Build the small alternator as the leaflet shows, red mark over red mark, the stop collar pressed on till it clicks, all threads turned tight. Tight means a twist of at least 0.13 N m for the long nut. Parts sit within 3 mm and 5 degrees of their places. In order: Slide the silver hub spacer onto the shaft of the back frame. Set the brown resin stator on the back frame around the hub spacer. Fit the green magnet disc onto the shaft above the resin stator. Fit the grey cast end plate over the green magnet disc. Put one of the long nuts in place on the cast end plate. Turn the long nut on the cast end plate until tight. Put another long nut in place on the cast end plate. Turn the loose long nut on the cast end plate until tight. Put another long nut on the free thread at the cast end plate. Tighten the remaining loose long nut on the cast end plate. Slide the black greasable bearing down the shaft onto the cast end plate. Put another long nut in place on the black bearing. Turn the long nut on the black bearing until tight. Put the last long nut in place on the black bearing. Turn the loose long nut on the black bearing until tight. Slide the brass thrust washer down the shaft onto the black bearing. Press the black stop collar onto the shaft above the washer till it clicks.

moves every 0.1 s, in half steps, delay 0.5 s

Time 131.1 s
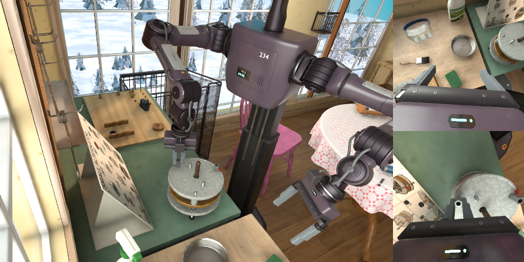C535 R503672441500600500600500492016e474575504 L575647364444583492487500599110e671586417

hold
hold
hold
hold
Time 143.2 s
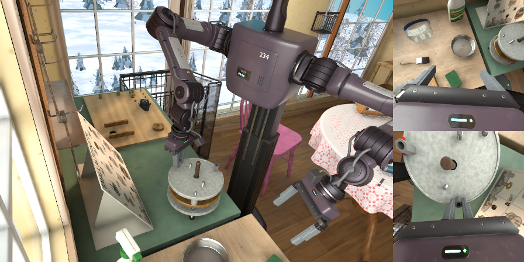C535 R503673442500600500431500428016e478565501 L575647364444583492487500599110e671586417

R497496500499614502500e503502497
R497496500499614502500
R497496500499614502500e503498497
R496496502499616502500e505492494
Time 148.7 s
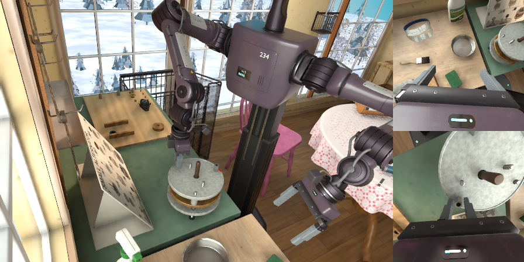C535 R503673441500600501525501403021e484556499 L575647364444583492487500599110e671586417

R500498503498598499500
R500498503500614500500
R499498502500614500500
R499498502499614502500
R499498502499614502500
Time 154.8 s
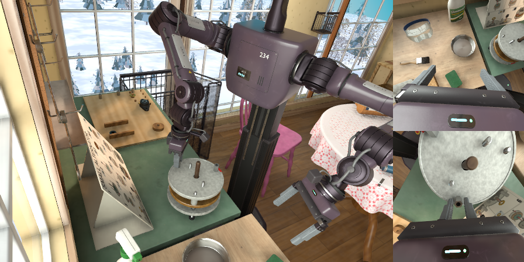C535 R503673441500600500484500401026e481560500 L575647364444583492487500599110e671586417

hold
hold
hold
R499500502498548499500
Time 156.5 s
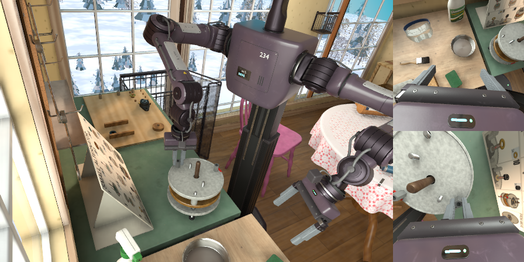C535 R503673442500600500400500495016e475571503 L575647364444583492487500599110e671586417

R496500502502614501500
R497500503502614501500e502504494
R497500503500614500500e504500495
R497500503500612500500e505496494
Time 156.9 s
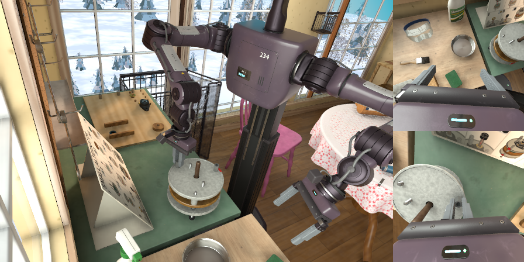C535 R503673442500600500431500573016e474576504 L575647364444583492487500599110e671586417

R496500505502612501500
R496500505500610500500e503498497
R496500505500596500500
R496500505502578501500e501508496
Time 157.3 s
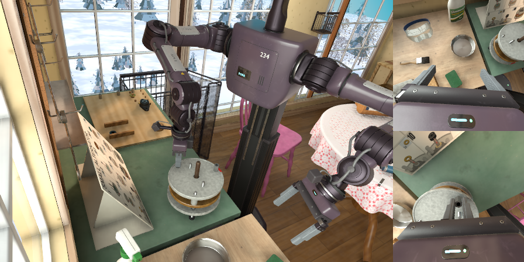C535 R503673441500600500511500599016e474576504 L575647364444583492487500599110e671586417

R496500505502558501500e505496494
R496500505500540500500e508490491
R497500503500524500500
hold
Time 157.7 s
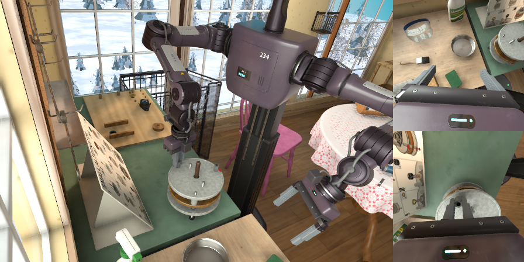C535 R503673441500600500581500559016e473576504 L575647364444583492487500599110e671586417

hold
hold
R500500503500500500500
hold
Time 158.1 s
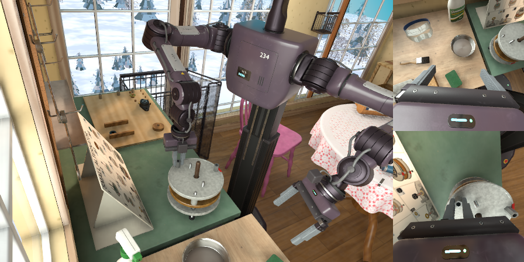C535 R503673441500600500597500525017e474576504 L575647364444583492487500599110e671586417

hold
hold
R500498503
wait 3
R500498503500500500513
hold
hold
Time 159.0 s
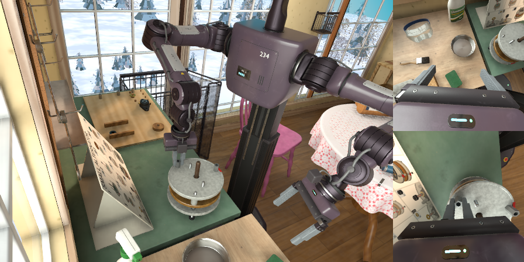C535 R503673441500600500597500524017e474575504 L575647364444583492487500599110e671585417

hold
hold
hold
hold
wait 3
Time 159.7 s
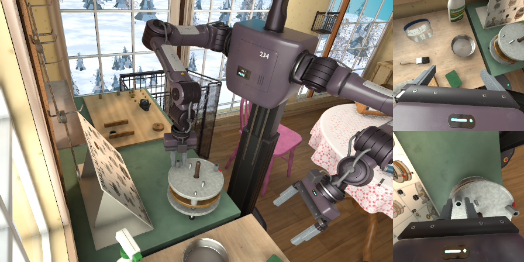C535 R503673441500600500597500524030e474575504 L575647364444583492487500599110e671585417

R499500504500502500500
R500500506500504500500
hold
R500500503
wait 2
R499496504
R499492504
R496482507500498500500
R495472512500496500500e499476507
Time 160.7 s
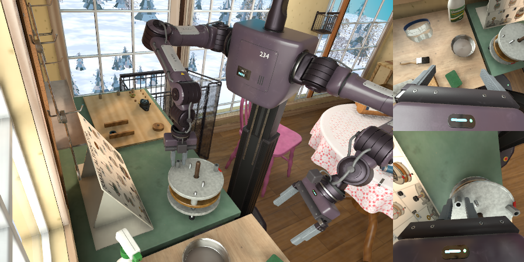C535 R503673442500600500597500522030e474576504 L575647364444583492487500599110e671585417

R488466527500490500500e495460519
R477470546500482500500e485460537
R464484571500472500500e471472562
R450504594500464500500e464488580
R441516607500458500500e460506597
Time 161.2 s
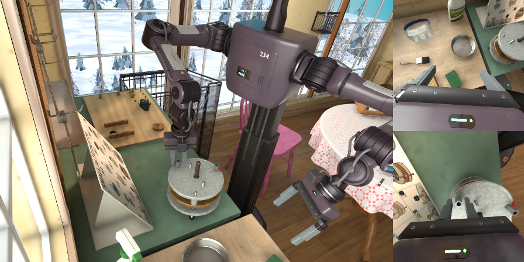C535 R502672442500600500597500523030e473575504 L575647364444583492487500599110e671585417

R439522613500454500500e465512607
R441526617500452500500e477510608
R442526616500452500500e486510613
R442526613500454500500e493528620
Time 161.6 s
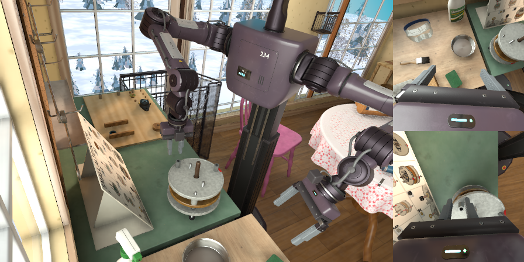C535 R497666451500600500593500536030e469567514 L575647363444583493487500599110e671585417

R440526614500454500500e504544629
R438526618502452501500e517550632
R438526618502452501500e530544622
R439526616500452500500e541540610
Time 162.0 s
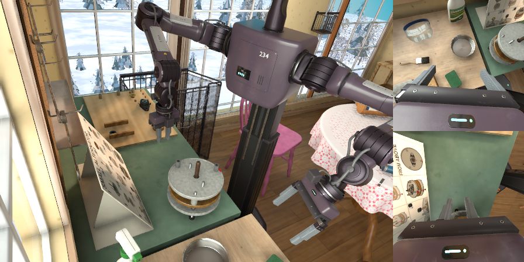C535 R484671475500600500576500565030e462568538 L575647364444583493487500599110e671585417

R440526614500452500500e550534602
R439522616502452501500
R439518613502452501500
R440512614500452500500
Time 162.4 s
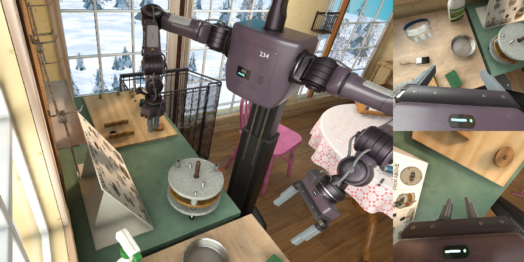C535 R471677500500600500548500588030e463577567 L575647364444583493487500599110e671585417

R439508616500450500500
R438504618499450502500
R439502616499450502500
R439500616502450501500
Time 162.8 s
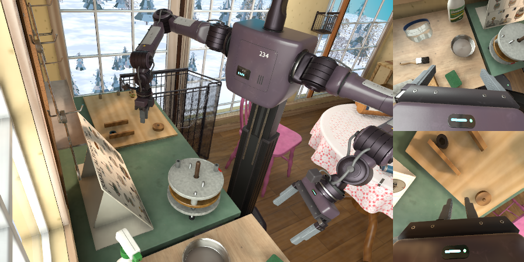C535 R457682525500600500514500599030e474584591 L575647364444583492487500599110e671585417

R439500616502452501500
R439502616502452501500
R440502614500450500500
R439500613500450500500
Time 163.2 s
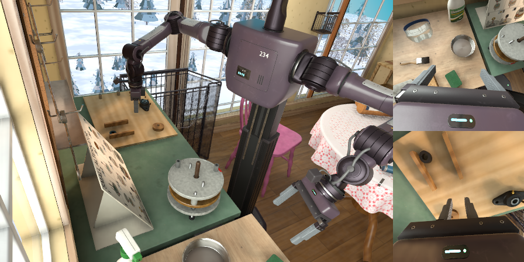C535 R443684550501600500478501597030e486588604 L575647364444583492487500599110e671585417

R439500616502452501500
R442502613502452501500
R444504607500454500500
R450506597500460503500
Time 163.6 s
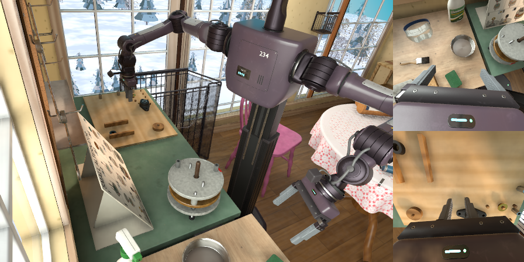C535 R430685576500600500444500583030e490587606 L575647364444583492487500599110e671585417

R456510580500468503500
R468514560502476501500
R482516534502484501500
R496514517502492501500
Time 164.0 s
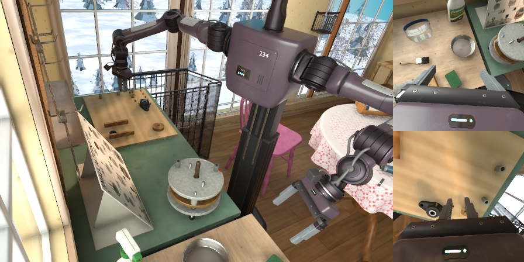C535 R416686601501600500418501557030e483585601 L575647364444583492487501599110e671585417

R502508507
hold
R501500498
hold
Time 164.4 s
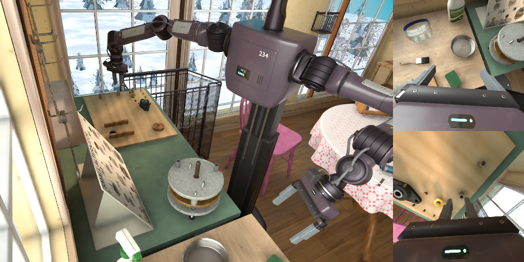C535 R406688619501600499406501535030e471592585 L574647364444583492487501599110e671585417

hold
hold
hold
hold
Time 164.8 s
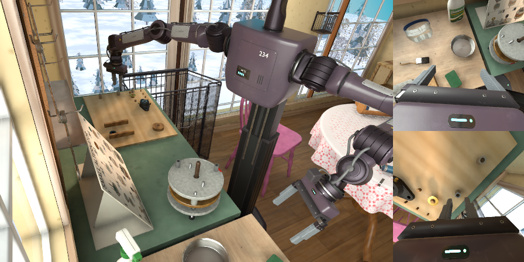C535 R405690621500600500405500531030e471595584 L575647364444583492487501599110e671585417

R507496498
hold
hold
R506498500
hold
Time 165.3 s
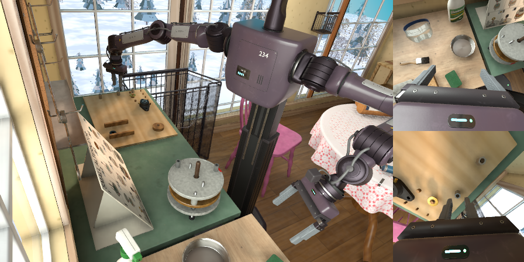C535 R405691621500600500405500531030e471595583 L575647364444583492487500599110e671585417

hold
R502502501
R502508501
R503522500
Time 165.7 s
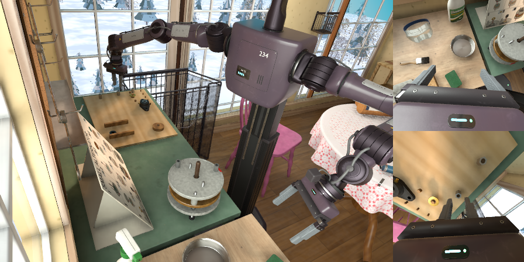C535 R405690621500600500405500531030e471594584 L575647364444583492487501599110e671585417

R503538500
R504544501
R504540501
R503528500
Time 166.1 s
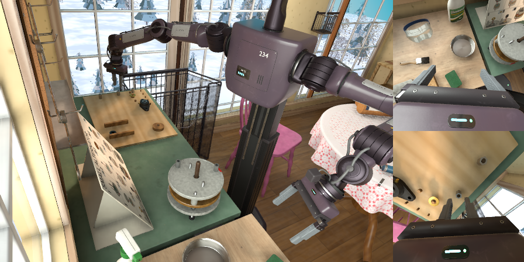C535 R406691621500600500405500532030e471594584 L575647364444583492487501599110e671585417

R503514500
R503504500
hold
hold
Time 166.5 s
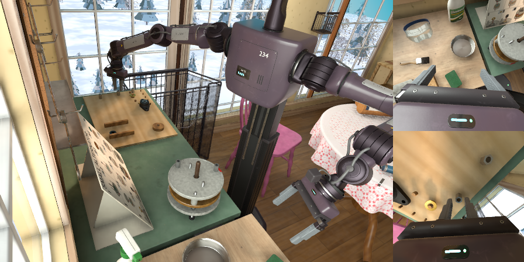C535 R406698621501600500405500532030e471600583 L575647364444583492487500599110e671585417

R502498501500500500471
hold
R503498500
hold
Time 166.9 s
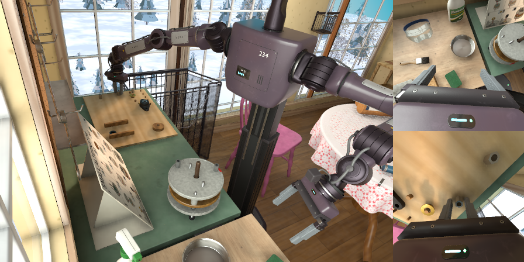C535 R406703621500600500405500531030e472603582 L575647364444583492487501599110e671585417

hold
hold
hold
hold
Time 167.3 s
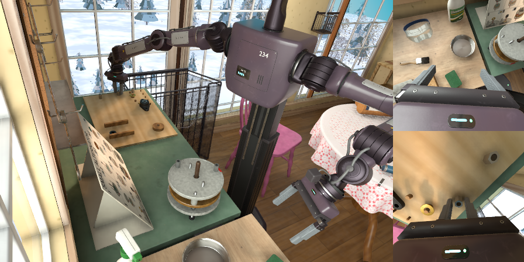C535 R406703621500600500405500532030e472604581 L575647364444583492487501599110e671585417

R503494500
R503486500
R503470500
R503454500
R503440490499498502500
R506432477500496500500
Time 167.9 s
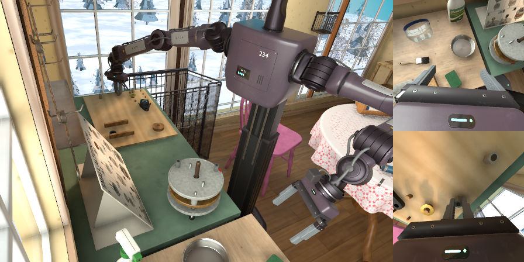C535 R406703621500600500405500531016e472604581 L575647364444583492487501599110e671585417

R510442451500490500500
R513458425498484499500
R516474401500478497500
R520486383501474498500
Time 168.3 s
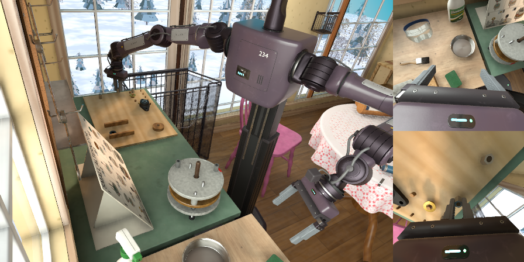C535 R405697621500600500405500531016e471598583 L574647364444583492487501599110e671585417

R526494376500472500500
R532496375499472502500
R537496375497470500500
R539498373498470499500
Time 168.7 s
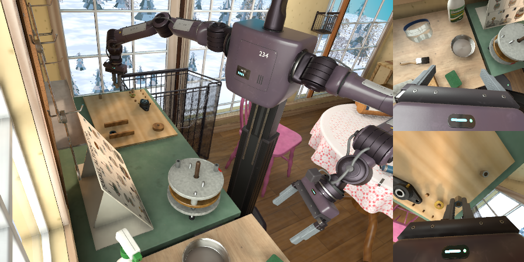C535 R407686611499600500403499524016e474587590 L575647364444583492487501599110e671585417

R539498376500470500500
R539498376500470500500
R539498376498470499500
R539500376498470499500
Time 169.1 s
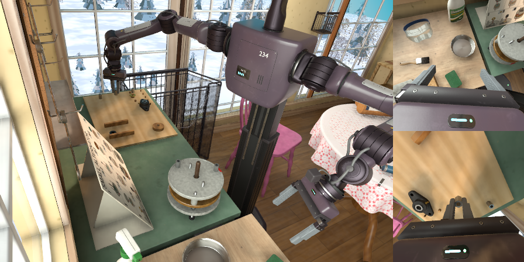C535 R412684584500600501400500504016e479585596 L575647364444583492487500599110e671585417

R539498376500470500500e463492445 Le498498496
R539498376500470500500
R538496377499470502500
R544498380498472499500
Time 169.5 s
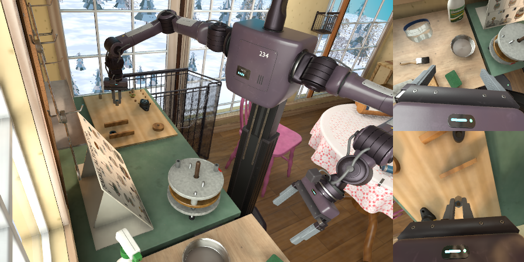C535 R420684556499600500402499480016e477585594 L575647364444583492487500599110e671585417

R546494380498472499500
R552492385500470500500e473494414
R563486391500470500500e477488415
R569478396498470499500
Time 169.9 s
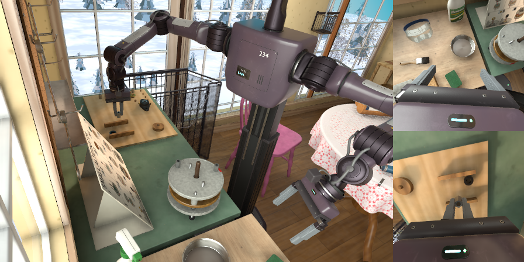C535 R428684529500600500409500458016e469584582 L575647364444583492487501599110e671585417

R577476402498470499500
R583476405499470502500
R583474405499472502500
R584474403498472499500e508478397
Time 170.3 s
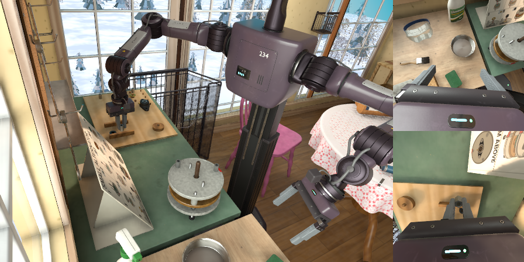C535 R438683502500600500421500439016e462584565 L575647364444583492487500599110e671586417

R583474405498470499500e515470395
R581472404500470500500e523472394
R583472405500472500500e536470389
R581474406500472500500e543472395
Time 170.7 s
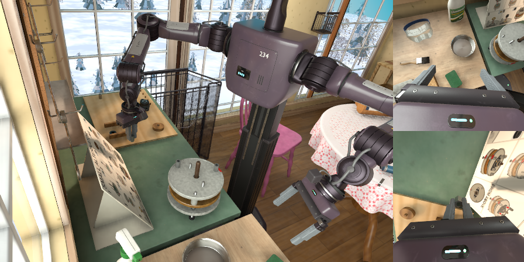C535 R454679479500600500437500423016e460582548 L575647364444583492487500599110e671586417

R581474406498470499500
R583474408498470499500
R584476409498470499500e572490401
R586478410497472500500e585482405
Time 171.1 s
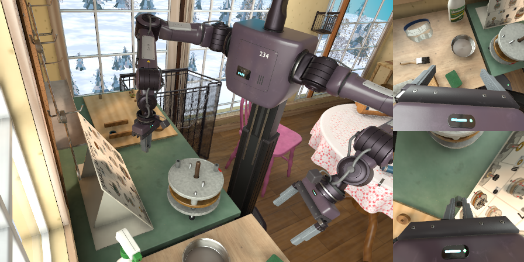C535 R473673458500600500455500410016e463577526 L575647364444583492487500599110e671585417

R586484416499472502500e592490413
R587492424500474500500e594504422
R577504439498478499500e587512437
R561512455497482500500e573516454
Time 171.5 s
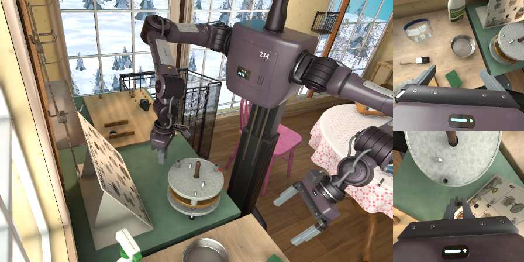C535 R491668436501600500476500403016e474572504 L575647364444583492487500599110e671586417

R539514473497488500500e549522470
R517516489e531520482
R506512500
R500506503
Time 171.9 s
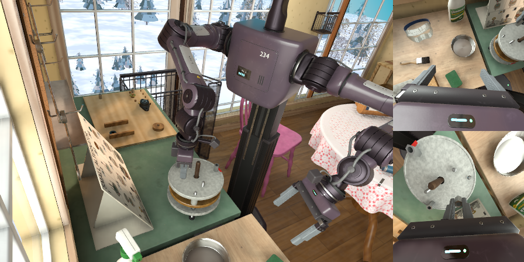C535 R510665417501600501497501400016e493570486 L575647363444583492487500599110e671585417

hold
hold
R502498504
hold
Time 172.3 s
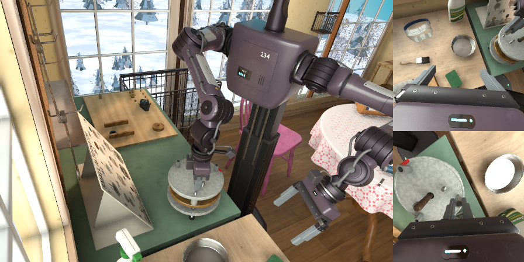C535 R520668409500600500507500400016e503573479 L575647364444583492487500599110e671586417

hold
hold
R498498506
R496498507
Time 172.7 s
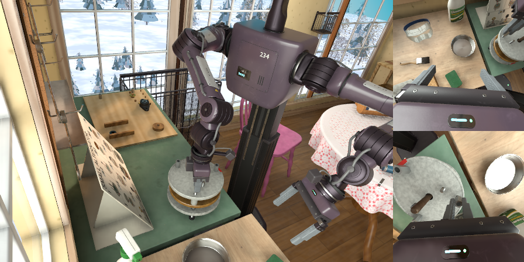C535 R520669409501600499507499400016e504574479 L575647364444583492487500599110e671586417

R496498507
hold
hold
hold
hold
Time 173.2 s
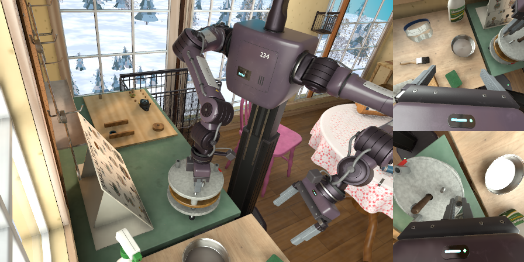C535 R520669409500600500507499400016e504574479 L575647364444583492487500599110e671586417

R500502506
R500504506
R499508504
R499510504
R502510504
R502508504
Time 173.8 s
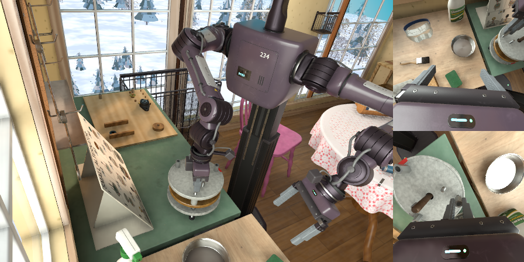C535 R519669409500600499507499400016e503573479 L575647364444583492487500599110e671586417

hold
R500498503
hold
hold
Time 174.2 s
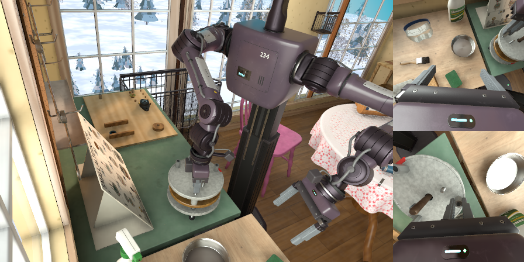C535 R519671410501600500507499400016e503575479 L575647364444583492487500599110e671586417

hold
hold
hold
R500498503500548500500
R500498503500596500500
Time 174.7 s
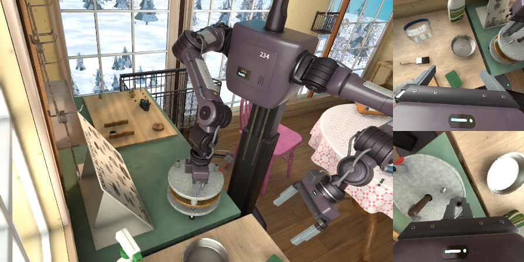C535 R519672410500600500507500400016e503575479 L575647364444583492487500599110e671586417

R500498503498612499500
R500498503500614500500
R500498503500616500500e504514495
R500498503497616500500e508502496
R500498503499616502500e509500495 Le495496496
R499498502499616502500e509502495
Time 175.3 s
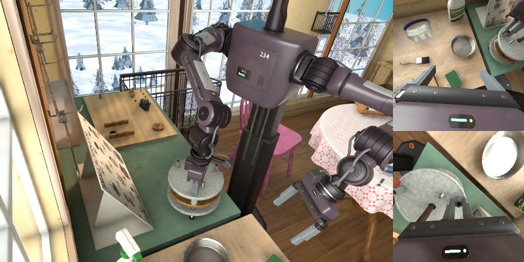C535 R519672410500600500462500408016e503578479 L575647364444583492487500599110e671586417

R499498502499614502500e507504495
R499498502499614502500e511502496
R499498502499614502500e509500495
R499498502499614502500e514500496
